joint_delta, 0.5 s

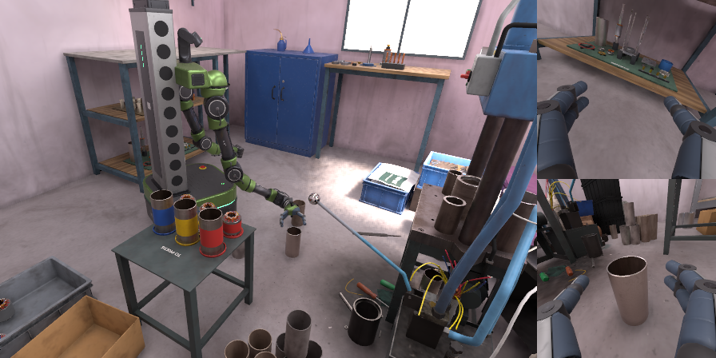R joints 22 7 53 -101 -66 -142, 337 -578 158, -59 -80 -11, -80 60 -5, 105, tips 0 -62 145, 12 61 146, -12 61 147. L joints 7 14 57 -90 -82 -144, 433 489 211, -60 77 -22, 75 63 19, 106, tips 0 62 145, 12 -61 147, -12 -61 146. Torso joints 10. Base. Camera -633 -1593 1119, 55 71 -45, 80 -60 4

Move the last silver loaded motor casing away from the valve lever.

R482638555763401388501t500500500i500500500m500499500 L500500501500500500501t500500500i500500500m500500500
